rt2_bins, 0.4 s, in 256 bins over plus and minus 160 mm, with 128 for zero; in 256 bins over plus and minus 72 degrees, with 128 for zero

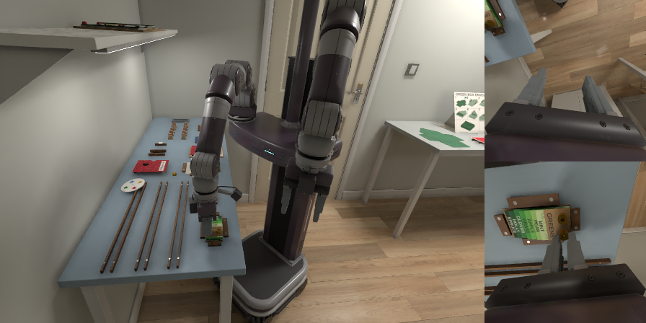R 455 112 46, 0 0 -100, 49 87 0, 13. L 349 349 220, 1 0 -100, -49 87 0, 62. Base. Camera 765 575 586, -61 -64 -48, -74 67 6

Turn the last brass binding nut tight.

0 122 125 128 128 128 37 234 128 128 128 128 128 128 85 128 128 128
